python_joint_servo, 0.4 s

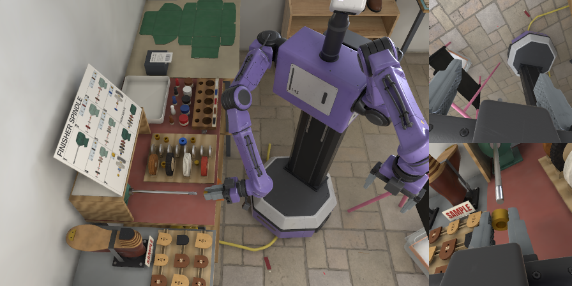R joints 89 -11 43 66 8 121 -67, 606 -89 100, 67 -69 -25, -74 -62 -27, 21. L joints 162 -16 -48 88 60 -112 -8, 423 413 492, 0 0 -100, 0 -100 0, 94. Torso joints 793. Camera 1018 396 1347, -40 -42 -82, -69 73 -4
right.servo_j([1.546, -0.190, 0.747, 1.158, 0.145, 2.104, -1.176])
right.gripper.move(0.021)
left.servo_j([2.826, -0.282, -0.839, 1.529, 1.056, -1.949, -0.145])
left.gripper.move(0.094)
torso.move(0.793)

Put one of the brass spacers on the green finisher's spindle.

right.servo_j([1.539, -0.172, 0.727, 1.145, 0.132, 2.081, -1.172])
right.gripper.move(0.010)
left.servo_j([2.826, -0.283, -0.839, 1.529, 1.056, -1.950, -0.144])
